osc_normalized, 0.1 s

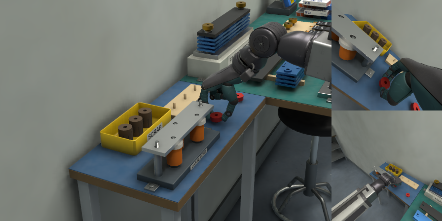R 656 146 21, 0 -1 -100, 96 29 0, 23, tips 15 30 120, 24 69 123, 6 67 122, -9 30 76, -18 31 67. Base. Camera -22 962 575, 65 -61 -45, -70 -71 -4

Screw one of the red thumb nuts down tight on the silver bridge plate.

[0.001, 0.000, 0.105, 0.000, 0.000, 0.000, 0.84, 0.001, 0.007, 0.000, -0.001, -0.009, -0.003, 0.002, -0.007, -0.004, 0.000, -0.002, -0.008, 0.000, 0.000, -0.012, 0.000, 0.000, 0.000]
